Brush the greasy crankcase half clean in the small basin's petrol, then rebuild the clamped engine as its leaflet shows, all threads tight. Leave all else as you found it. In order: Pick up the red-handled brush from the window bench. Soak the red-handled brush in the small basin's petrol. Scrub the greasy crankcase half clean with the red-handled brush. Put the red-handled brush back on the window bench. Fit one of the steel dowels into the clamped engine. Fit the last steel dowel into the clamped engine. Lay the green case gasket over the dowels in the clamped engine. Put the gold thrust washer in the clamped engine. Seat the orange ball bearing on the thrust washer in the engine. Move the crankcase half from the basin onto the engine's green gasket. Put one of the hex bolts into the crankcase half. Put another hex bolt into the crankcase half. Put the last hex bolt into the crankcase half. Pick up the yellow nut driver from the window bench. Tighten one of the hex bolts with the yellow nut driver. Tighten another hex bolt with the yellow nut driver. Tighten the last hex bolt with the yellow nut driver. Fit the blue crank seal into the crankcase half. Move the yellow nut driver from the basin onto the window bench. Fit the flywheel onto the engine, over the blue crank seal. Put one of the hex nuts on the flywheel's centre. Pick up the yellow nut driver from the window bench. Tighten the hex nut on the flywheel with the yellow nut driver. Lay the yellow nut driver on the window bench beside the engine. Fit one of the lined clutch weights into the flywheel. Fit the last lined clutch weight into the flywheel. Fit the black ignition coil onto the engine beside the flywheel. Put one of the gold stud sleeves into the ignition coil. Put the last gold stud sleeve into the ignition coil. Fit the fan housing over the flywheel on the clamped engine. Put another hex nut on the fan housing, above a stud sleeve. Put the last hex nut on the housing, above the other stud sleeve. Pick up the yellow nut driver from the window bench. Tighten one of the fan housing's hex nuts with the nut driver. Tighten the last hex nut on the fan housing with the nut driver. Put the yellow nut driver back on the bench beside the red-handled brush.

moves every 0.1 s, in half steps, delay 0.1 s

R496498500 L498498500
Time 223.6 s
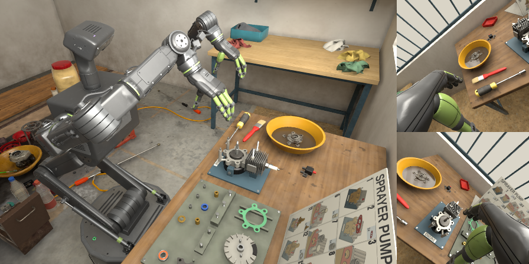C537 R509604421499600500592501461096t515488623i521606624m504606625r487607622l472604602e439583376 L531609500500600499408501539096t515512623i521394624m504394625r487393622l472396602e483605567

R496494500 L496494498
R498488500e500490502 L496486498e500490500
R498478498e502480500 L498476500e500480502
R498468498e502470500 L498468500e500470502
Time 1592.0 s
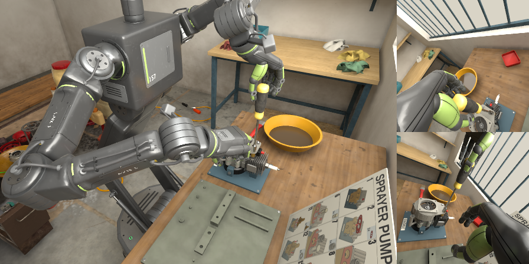C537 R520607371518593531584469544046t515516624i524578625m507577625r490541566l479539560e421591337 L543581401500600500415500447047t514484625i521423625m504422625r488422622l472420610e537527465

L497498506500448500500e461488468
L496498504500478500500
L498498504500496500500
hold
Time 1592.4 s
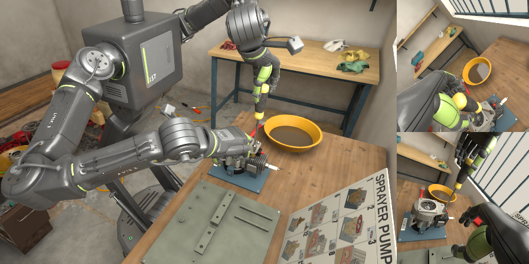C537 R520606371519593531584469544046t515516624i524578625m507577625r490541566l479539560e421591337 L543581401500600501436501423047t514484625i521423625m504422625r488422622l472420610e530527458

hold
hold
hold
L498500504
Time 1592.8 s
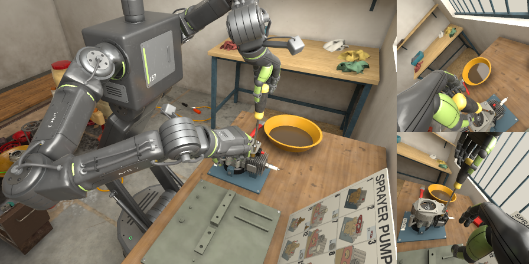C537 R520606371518593531584469544046t515516624i524578625m507577625r490541566l479539560e421591337 L543581401500600501436500423047t514484625i521423625m504422625r488422622l472420610e530527458

hold
hold
hold
L498498502
L496498502
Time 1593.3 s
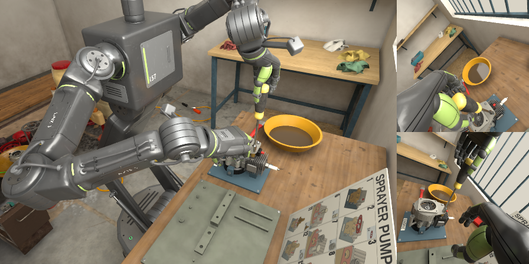C537 R520606371518593531584469544046t515516624i524578625m507577625r490541566l479539560e421591337 L543581401500600500436500423047t514484625i521423625m504422625r488422622l472420610e530527458

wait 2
L498498504
hold
Lt501494499i500504500m500505500r500505500l500503500
hold
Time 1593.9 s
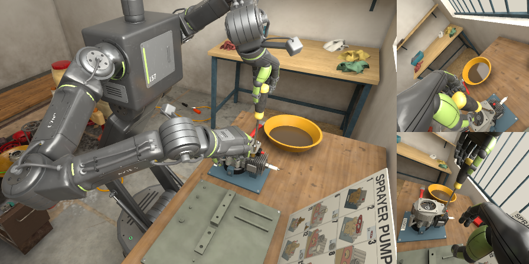C537 R520606371519593531584469544046t515516624i524578625m507577625r490541566l479539560e421591337 L543581401500600501436500423046t514484625i521423625m504422625r488423622l472420610e530527457

Lt500495500i500504500m500505500r500505500l500503500
Lt500497500i500504500m500505500r500505500l500503500
Lt500497500m500505500r500505500l500504500
Lt500497500i500503500m500505500r500505500
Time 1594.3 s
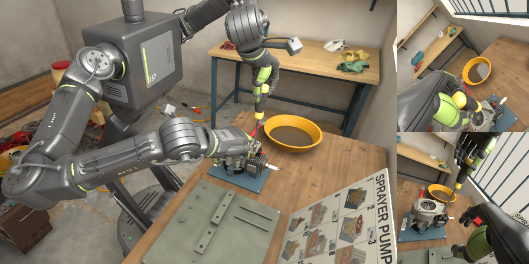C537 R520606371519593531584469544046t515516624i524578625m507577625r490541566l479539560e421591337 L543581401500600501436500423034t515478624i521429625m504430625r488430622l472425610e530527457

Lt500497500i500503500m500505500r500505500l500504500
Lt500497500i500503500m500502500r500505500l500504500
Lt500501500i500503501m500499500r500505500l500505500
Li500503501r500505500l500505500
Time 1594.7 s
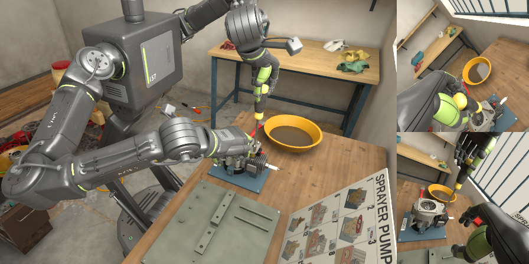C537 R520606371519593531584469544046t515516624i524578625m507577625r490541566l479539560e421591337 L543581401500600501436500423029t515476624i521432625m504433626r488436622l472430610e530527457

Lt500493499i500502499m500503499r500501500l500505500
Lt502476494i500509497m501507498
L500500504500504500500t502474492i500510496m501508497
L498500504500526500500t502473491i500514496m500509497e517506512
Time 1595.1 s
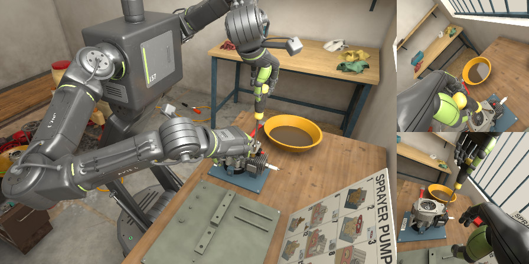C537 R520606371519593531584469544046t515516624i524578625m507577625r490541566l479539560e421591337 L543581401500600501436501423026t516473624i521433625m504433625r488438622l472435610e530527457

L498498504500554500500t502473490i499516495m500511496e535512528
L500498504498580500500t502471489i499517495m500512496
L500498504498596500500t503467486i499519493m501513495e536482564
L497500506500604500500t503464484i499522492m501514495
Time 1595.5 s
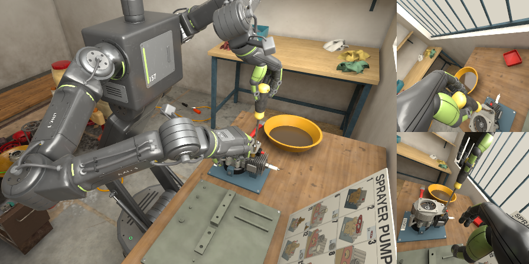C537 R520606371519593531584469544046t515516624i524578625m507577625r490541566l479539560e421591337 L543581401500600500408500462024t516472624i521433625m503432625r488438622l472436610e537528464

L495500506500606500500t503463483
L497500506498606502500m501515494
L499500506498604502500
L499500506500604500500
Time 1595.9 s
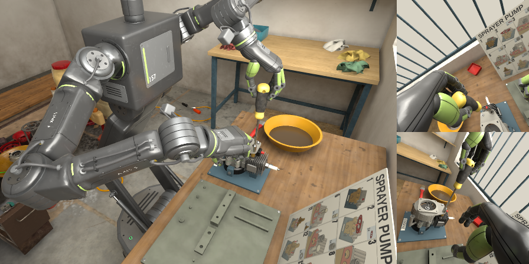C537 R520606371519593531584468544046t515516624i524578625m507577625r490541566l479539560e421591337 L542581401501600500409501540024t516471624i521433625m503432625r488438622l472436610e547528482

L497500506500604500500e541548575
L498500504498600502500
L500500504498594502500
L502500504500590502500
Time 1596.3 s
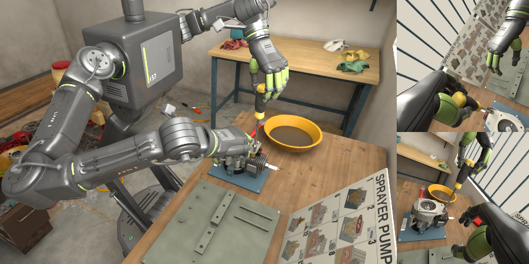C537 R520606371519593531584469544046t515516624i524578625m507577625r490541566l479539560e420591337 L542581402501600499463501593024t516471624i521433625m503432625r488438622l472436610e556538498

L502500504500588502500e513544507
L502500504498590502500
L502498504498592500500
L502498504500596500500e500538442
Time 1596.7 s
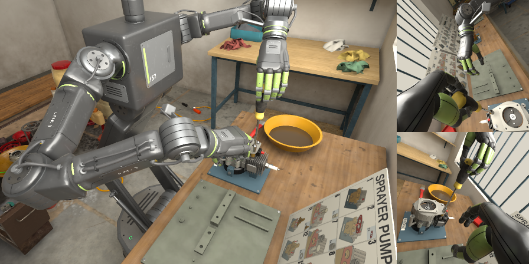C537 R520606371519593531584469544046t515516624i524578625m507577625r490541566l479539560e420591337 L542581402500600498522502598024t516471624i521433625m503432625r488438622l472436610e559549500

L502498502500602500500
L502498502498606500500
L502498502500606500500
L500498504500602498500e456488395
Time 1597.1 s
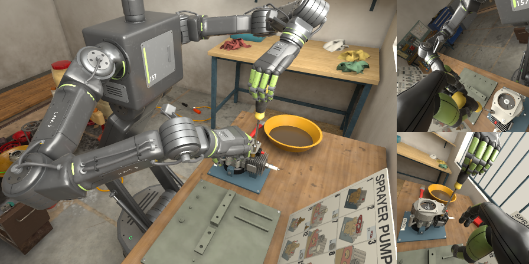C537 R520606371518593531584469544046t515516624i524578625m507577625r490541566l479539560e420591337 L543581402499600498588502547024t516471624i521433625m503432625r488438622l472436610e558556485

L498498504500588498500e453472413
L500496504500566498500
L501496506500534498500t502464484i499523492
L501496506500510498500
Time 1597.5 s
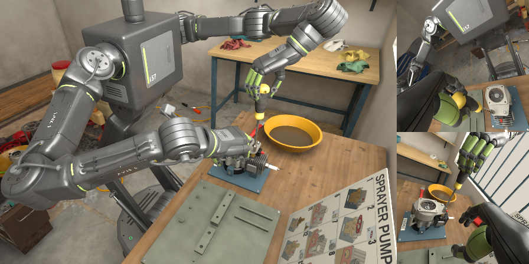C537 R520606371519593531584469544046t515516624i524578625m507577625r490541566l479539560e420591337 L543581402498600498599502490024t516471624i521433625m503432625r488438622l472436610e549553466

hold
hold
hold
hold
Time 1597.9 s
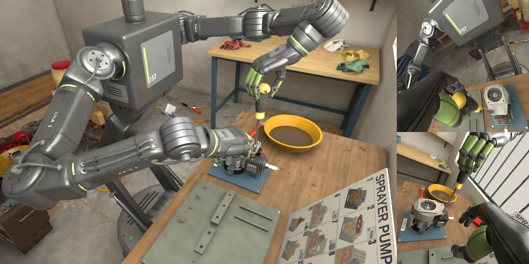C537 R520606371518593531584469544046t515516624i524578625m507577625r490541566l479539560e421591337 L543581403498600499599501488024t516471624i520432625m503432625r488438622l472436610e548553465

hold
L498496504
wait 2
Lt501474490i500516495m501511496
Lt500492498i500505499m500503499
Lt500501500i500499500m500499500r500499500l500499500
Lt500503500i500497500m500497500r500496500l500496500
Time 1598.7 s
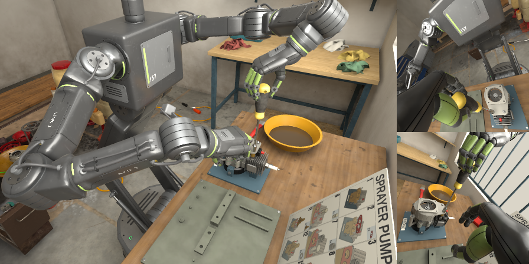C537 R520606371519593531584469544046t515516624i524578625m507577625r490541566l479539560e420591337 L543581403499600499599501489025t516472624i520432625m503432625r488438622l472436610e548552465

Lt500505500i500495500m500495500r500493500l500493500
Lt500512500i500489500m500489500r500486500l500487500
Lt499510500i500492500m501493500l500488500
Lt499505500i500498500m501497500
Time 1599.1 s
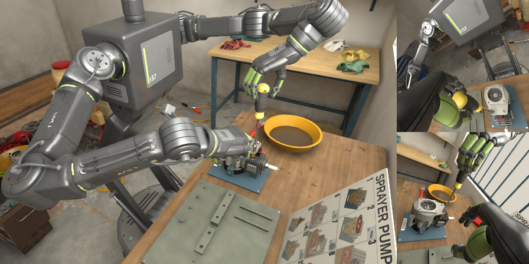C537 R520606371519593531584469544046t515516624i524578625m507577625r490541566l479539560e420591337 L543581403499600499599501488039t516479624i520425625m503425626r488430622l472427610e548552465

hold
Lm500501500r500499500
hold
L498498504500494500500e502494502
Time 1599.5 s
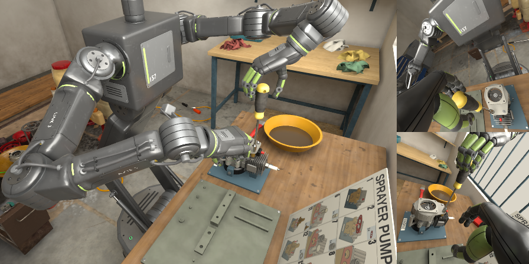C537 R520606371519593531584469544046t515516624i524578625m507577625r490541566l479539560e420591337 L543581403499600499599501488047t515484624i520423625m504422626r488423622l472420610e548552465

L498498504500482500500l501500500e509494515
L498498504500454500500i501500500
L498498504500428500500
L498496504500410500500
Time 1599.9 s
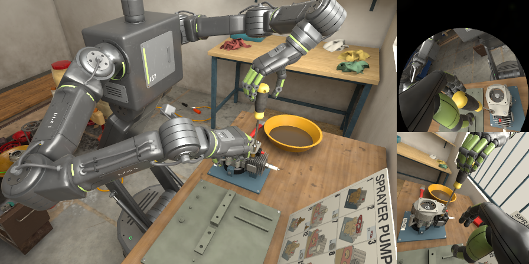C537 R520607371518593531584469544046t515516624i524578625m507577625r490541566l479539560e420591337 L543581402499600499600501506046t515484624i521423625m504422626r488422622l473420610e551552470

L498498504500400500500e533490592
L496498502500396502500
L496496502500398502500
L496496502500402502500e501454566
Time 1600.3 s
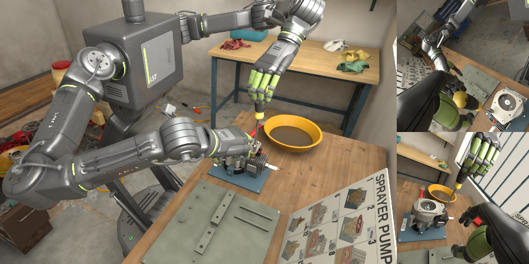C537 R520606371519593531584469544046t515516624i524578625m507577625r490541566l479539560e420591337 L543581402500600500570500571046t515484624i521423625m504422626r488422622l473420610e558550490

L496496500500404500500e487428551
L498498500498408500500
L500498502498412500500
L500496502500414500500e464426494
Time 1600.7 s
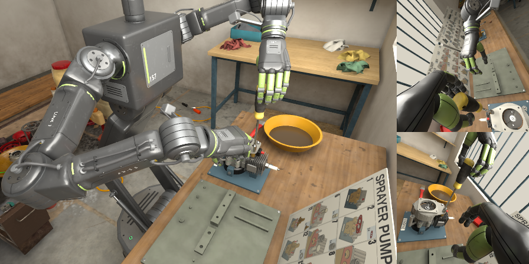C537 R520606371519593531584469544046t515516624i524578625m507577625r490541566l479539560e420591337 L542581402500600500505500600046t515484624i521423625m504422626r488422622l473420610e556537501

L500498502500412502500
L498498502500410500500
L500498502500404500500e448438440
L502498502500398500500
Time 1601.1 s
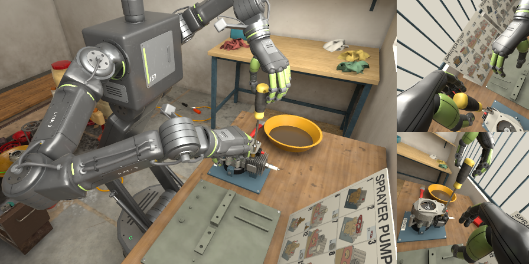C537 R520606371518593531584469544046t515516624i524578625m507577625r490541566l479539560e420591337 L542581401500600499442500581046t515484624i521423625m504422626r488422622l473420610e547522497

L502496502500396500500
L500498502502396500500e439478411
L500498502502396500500
L498496502502398500500e475530413
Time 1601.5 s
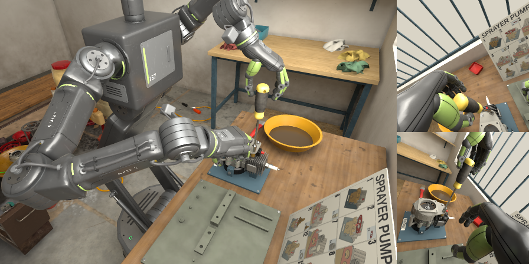C537 R520606371518593531584469544046t515516624i524578625m507577625r490541566l479539560e421591337 L543581401500600499401500517046t515484624i521423625m504422626r488422622l473420610e535513480

L498498502500398502500e509570416
L500500504500402502500e518588425
L499502506502418502500
L495500506502440502500e478522458
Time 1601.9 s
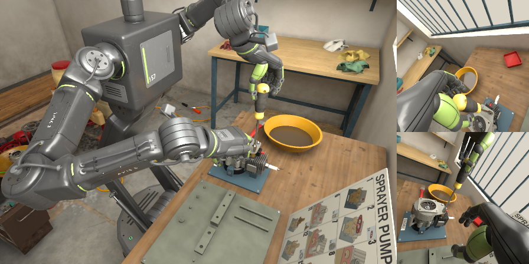C537 R520607371518593531584469544046t515516624i524578625m507577625r490541566l479539560e421591337 L543580401501600498417500444046t515484624i521423625m504422626r488422622l473420610e533524463

L494498503502470502500
hold
L498500504500498500500
hold
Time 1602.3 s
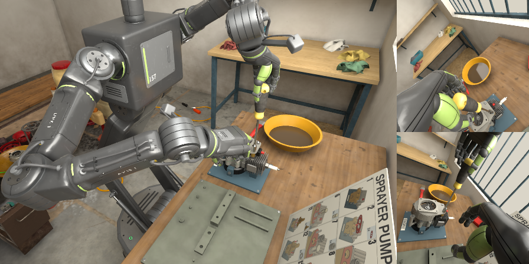C537 R520606371519593531584468544046t515516624i524578625m507577625r490541566l479539560e421591337 L543580401500600500436500423046t515484624i521423625m504422626r488422622l473420610e531527458

hold
L500498504
Lt500498500i500502500m500503500r500502500
Lt500495500i500505500m500506500r500505500l500503500
